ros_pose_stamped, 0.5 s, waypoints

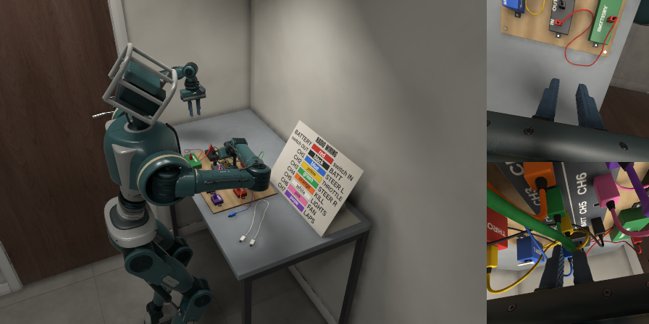R 413 168 76, -1 73 -69, -100 0 1, 13. L 359 390 205, -1 -10 -99, -100 1 1, 25. Base. Camera -169 -1259 1109, 35 74 -57, 90 -43 -1
right_pose: {position: {x: 0.4126, y: 0.1680, z: 0.0758}, orientation: {x: -0.649, y: 0.651, z: 0.283, w: 0.276}}
right_gripper: {position: 0.0127}
left_pose: {position: {x: 0.3594, y: 0.3901, z: 0.2054}, orientation: {x: 0.704, y: -0.709, z: 0.034, w: 0.040}}
left_gripper: {position: 0.0248}
base: {forward: 0.0000, left: 0.0000, turn_left: 0.000}

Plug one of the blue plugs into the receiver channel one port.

right_pose: {position: {x: 0.4087, y: 0.1638, z: 0.0615}, orientation: {x: -0.648, y: 0.651, z: 0.283, w: 0.275}}
right_gripper: {position: 0.0005}
left_pose: {position: {x: 0.3593, y: 0.3902, z: 0.2055}, orientation: {x: 0.704, y: -0.708, z: 0.034, w: 0.040}}
